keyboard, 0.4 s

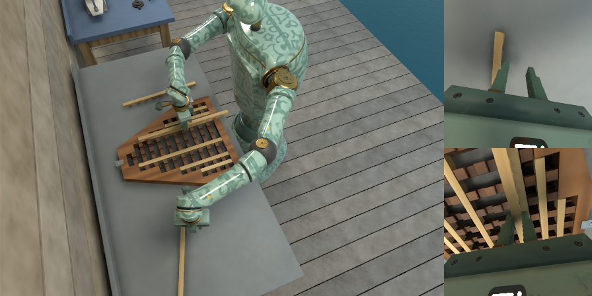R -150 1004 723, 1 100 1, -36 0 93, 15. L -87 1017 291, 0 100 1, 100 0 2, 32. Base. Camera 1080, 1 86 52, 100 -1 0

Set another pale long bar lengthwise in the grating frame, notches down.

R> d4 f3 s5 x15 L> f2 s3
